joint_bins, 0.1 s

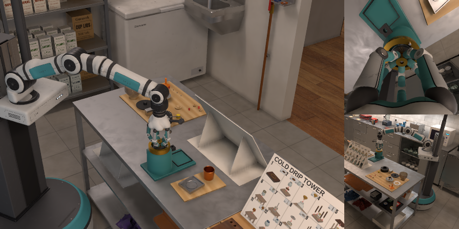R joints -4 58 49 0 73 127, 777 50 944, -1 0 -100, -55 -83 1, 21, tips 0 -18 145, 18 -6 146, 12 15 146, -11 15 146, -18 -5 146. Torso joints 662. Base. Camera 1499 -1421 2146, -34 77 -54, 91 41 1

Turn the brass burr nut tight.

128 128 128 128 127 169 11 128 128 128 128 128 128 128 128 128 128 128 128 128 128 128 128 128 128 128
